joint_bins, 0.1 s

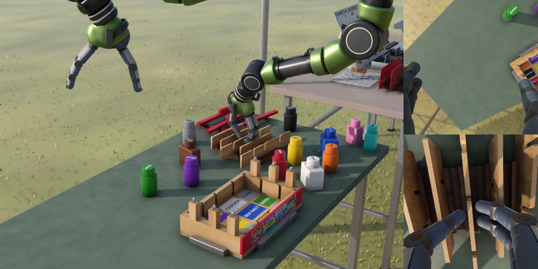R joints 22 5 66 -22 -35 -159, 471 -426 838, -11 -11 -99, -85 53 3, 14, tips 0 -16 145, 12 15 147, -12 15 147. L joints -9 60 31 20 -116 32, 736 87 1164, 17 -2 -99, -92 -36 -15, 126, tips 0 75 145, 12 -74 147, -12 -74 147. Torso joints 841. Base. Camera 310 1200 1529, 17 -91 -39, -98 -18 -1

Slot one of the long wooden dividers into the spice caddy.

128 128 128 128 128 128 29 128 128 128 128 128 128 128 128 128 128 128 127 128 128 128 255 128 128 128 128 128 128 128 128 128 128 128 128 128
